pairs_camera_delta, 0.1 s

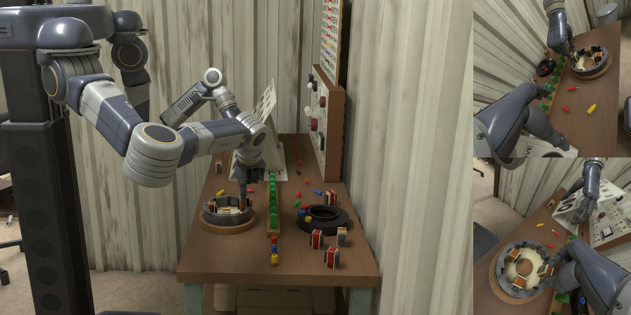R 19 98 1245, 0 95 32, 5 -32 95, 7, tips 15 31 124, 15 61 125, 6 45 63, -10 42 56, -22 42 51. L 1 -15 1442, 1 95 33, -66 -24 71, 96, tips 15 12 123, 21 -106 124, 4 -106 125, -13 -107 122, -28 -104 102. Base. Camera 583, -1 -94 -33

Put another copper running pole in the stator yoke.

R: position x=+0 y=+2 z=+0 grip=-7 thumb thumb_x=+2 thumb_y=+15 thumb_z=-4 index index_x=+2 index_y=-14 index_z=-5 middle middle_x=+0 middle_y=-1 middle_z=+0 ring ring_x=+0 ring_y=+0 ring_z=+0 little little_x=+0 little_y=+0 little_z=+0 | base forward=+0 left=+0 turn_left=+0.0
